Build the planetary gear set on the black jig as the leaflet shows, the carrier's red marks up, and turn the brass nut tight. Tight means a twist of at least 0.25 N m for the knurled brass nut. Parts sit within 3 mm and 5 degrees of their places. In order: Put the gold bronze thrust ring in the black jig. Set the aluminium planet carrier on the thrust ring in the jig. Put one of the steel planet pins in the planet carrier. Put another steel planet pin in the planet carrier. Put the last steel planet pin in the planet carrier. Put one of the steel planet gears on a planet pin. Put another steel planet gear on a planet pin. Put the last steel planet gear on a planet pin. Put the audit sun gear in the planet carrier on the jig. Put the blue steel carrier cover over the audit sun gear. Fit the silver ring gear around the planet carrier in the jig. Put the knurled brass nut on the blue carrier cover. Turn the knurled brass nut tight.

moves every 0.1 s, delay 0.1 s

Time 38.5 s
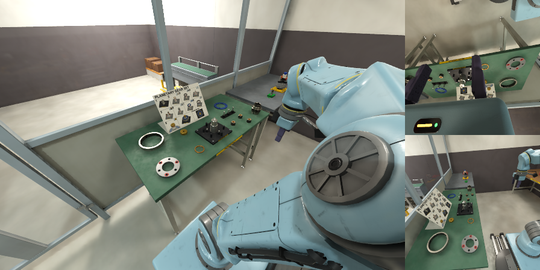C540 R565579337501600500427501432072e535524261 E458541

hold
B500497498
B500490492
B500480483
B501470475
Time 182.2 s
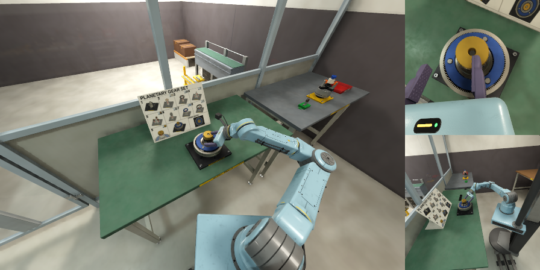C546 R511629378429556543545489589071e621623328 E502546

R476506507
R481506517
R494506523
R505506524e498505502
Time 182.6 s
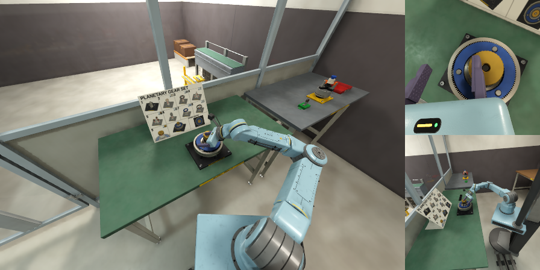C546 R502630379429556542544489589071e614622335 E502546

R516506517e505509495
R521506508
R515505502
R507505500
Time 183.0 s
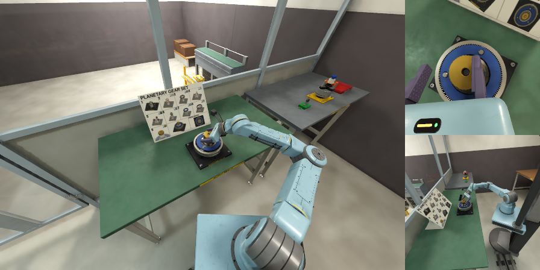C546 R507630385429556542544489589071e616624333 E502546

hold
R501505501
hold
hold
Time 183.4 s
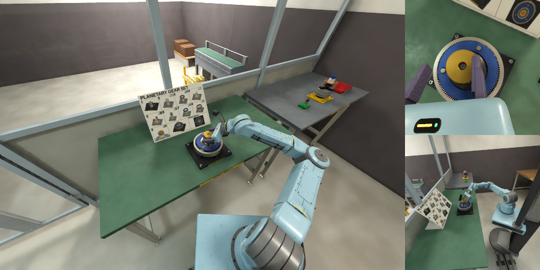C546 R509630385429556542544489589071e617624332 E502546

R501499501
R501491501
R500484501
R500483500e500486502
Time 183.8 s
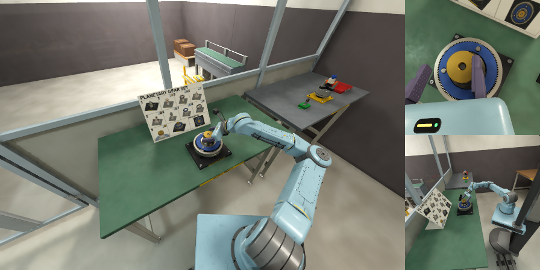C546 R509627385429557542544489589071e617621332 E502546

R500489500e499494501
hold
hold
hold
hold
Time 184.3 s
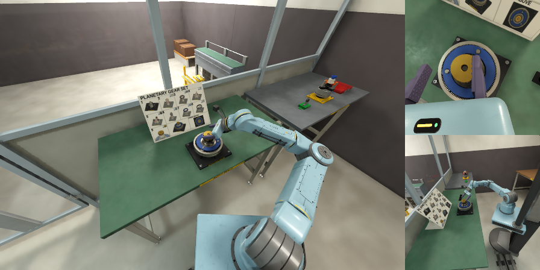C546 R509623385430557542544489589071e617618333 E502546

R500501500
hold
R500501500
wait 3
R499500501
hold
R498499502501500501500e500497500
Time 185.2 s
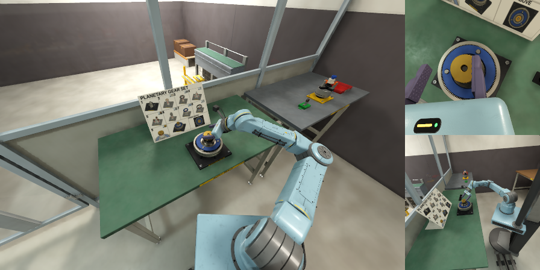C546 R508624386430557542544489589071e616618333 E502546

R496498504501501502500e499496501
R495498506501502502500e498494502
R493497507501502502500e497492503
R493496508502501502500e496489503
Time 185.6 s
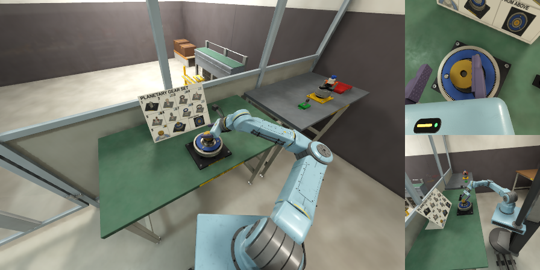C546 R507624387429555544546489588071e616617333 E502546

R492496509503501503500e495488503
R490494510503502504500e495485503
R489493510504502504500e493484504
R488493510504501504500e493485504
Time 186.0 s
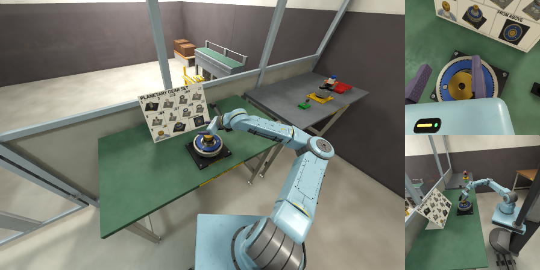C546 R503621392427549548549488586071e614611335 E502546

R488492511505500504500e492483504
R487491511505499504500e492480503
R485490509505499505500e491479503
R485489508506498505500e490479503
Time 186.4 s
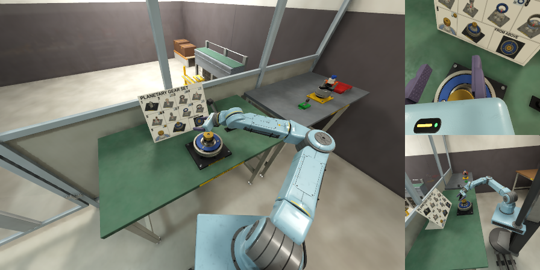C546 R497617396425541551549485586071e610603336 E502546

R485489508507497504500e489478503
R485489506507496504500e488476502
R484489504506494504500e487475501
R484489501506493504500e486475501
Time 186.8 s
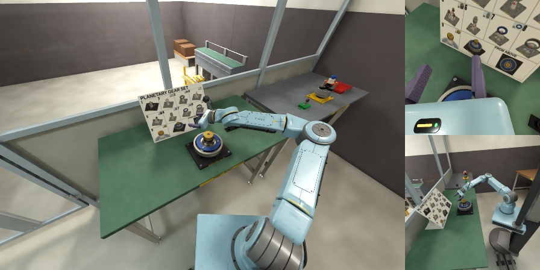C546 R490612399419531550546480586071e605593338 E502546

R484490500506492503500e485474500
R484491497505490501500
R485493495505489500500
R485494493504487499500e481475499
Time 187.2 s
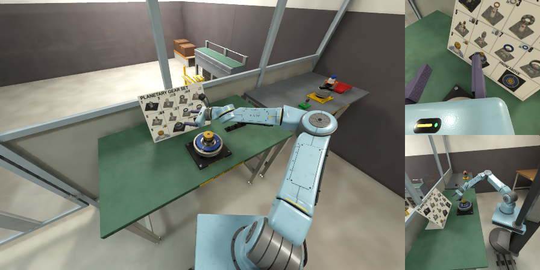C546 R483608398412525541535474590071e598581338 E502546

R486497492503487498500e479475499
R485500489501486495500e476474499
R487502488500485493500e474475498
R492505489499485491500e474476497
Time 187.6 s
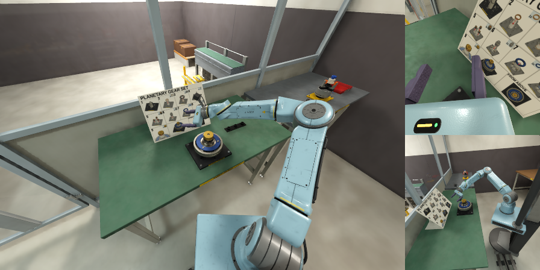C546 R476607394407528523514469594071e590570337 E502546

R495506489498486489500e474476496
R499507488497487487500e474477495
R503508488496489484500e475478493
R508507490495491482500e475479492
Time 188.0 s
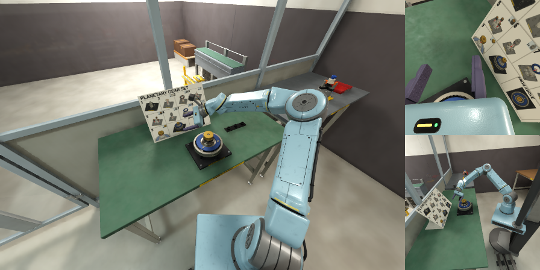C546 R475610389411545503489472595071e578560336 E502546

R512506493495492481500e475479491
R515504495496494480500e476481491
R517502497496497479500e477483491
R518500499496500479500e478484491
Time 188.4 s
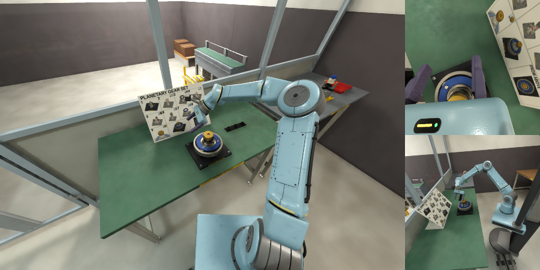C546 R481612386428569490473485595071e568551332 E502546

R519498501496502479500e479485491
R520495502497503480500e481487490
R521492503499504481500e482488490
R520490504500506482500e484489490
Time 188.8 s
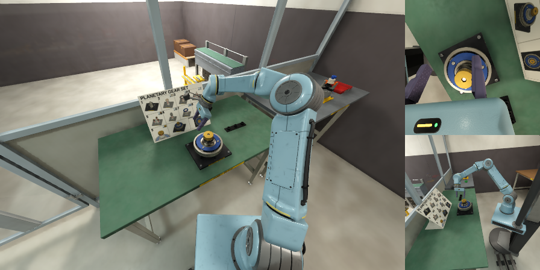C546 R490611387452587488473498596071e559545328 E502546

R519488504500507483500e485490491
R519486504500508483500e486491491
R518485503501508484500e487492491
R517485503502508487500e489493491
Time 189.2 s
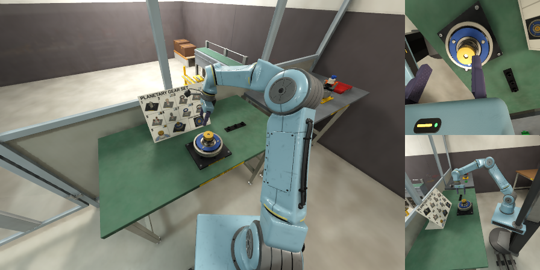C546 R498605388475597493484504599071e553541323 E502546

R515485502502508489500e491493492
R514485502502507490500e492494493
R511487501502507491500e493495495
R509489501502506492500
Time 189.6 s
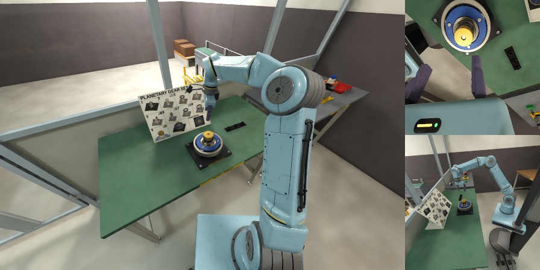C546 R505599389491600497496502600071e549537320 E502546

R508491501501505494500
R506493501501504496500
R504495501501503497500
R502497500
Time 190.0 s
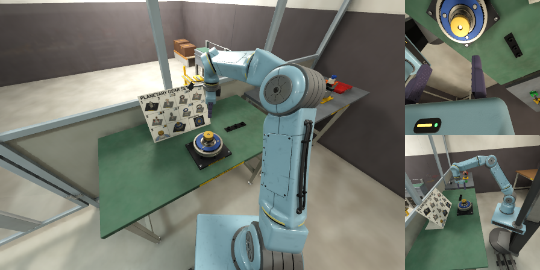C546 R508595389499600500504500600071e547536318 E502546

hold
hold
hold
R497503500500490500500
R494507499500480500500
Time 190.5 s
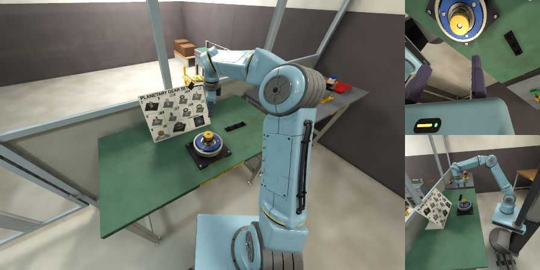C546 R508594390500600500505500600071e546536317 E502546

R491513498500469500500
R489519496500460500500
R488525494500453500500e507507510
R488529492500450500500e509508511
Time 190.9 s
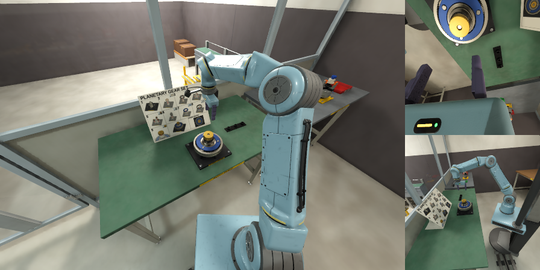C546 R505598389500600500469500595071e547537319 E502546

R490532489500450500500e509508510
R492535486500449500500e510509510
R495535485500449500500e512510510
R498535485500448500500e513510511
